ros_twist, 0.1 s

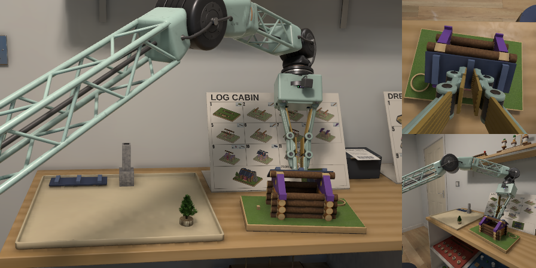R 566 -766 944, -49 9 -87, 17 99 0, 11. Base. Camera -664 -278 1355, 95 -17 -25, -17 -98 3

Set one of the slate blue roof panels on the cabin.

twist: {linear: {x: -0.001, y: -0.004, z: -0.003}, angular: {x: 0.00, y: 0.00, z: 0.00}}
gripper: {position: 0.021}
cmd_vel: {linear: {x: 0.000, y: 0.000}, angular: {z: 0.00}}
